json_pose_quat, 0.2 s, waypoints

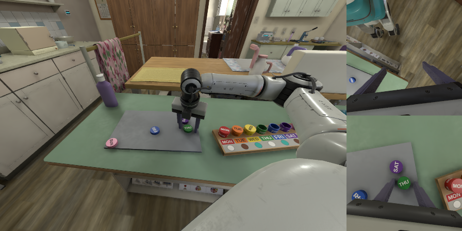R 435 -308 961, 12 -16 -98, -80 -60 0, 65. L 380 269 1182, 0 0 -100, 0 100 0, 128. Head -32 40. Camera 142 -44 1364, 65 -40 -64, -52 -85 0
{"right": {"position": [0.435, -0.308, 0.961], "rotation": [0.043, 0.891, -0.443, 0.089], "gripper": 0.065}, "left": {"position": [0.380, 0.269, 1.182], "rotation": [0.000, 0.000, -1.000, 0.000], "gripper": 0.128}, "head": [-0.550, 0.698]}

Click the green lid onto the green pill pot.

{"right": {"position": [0.436, -0.308, 0.961], "rotation": [0.043, 0.890, -0.445, 0.088], "gripper": 0.034}, "left": {"rotation": [0.000, 0.001, -1.000, 0.000]}, "head": [-0.547, 0.701]}
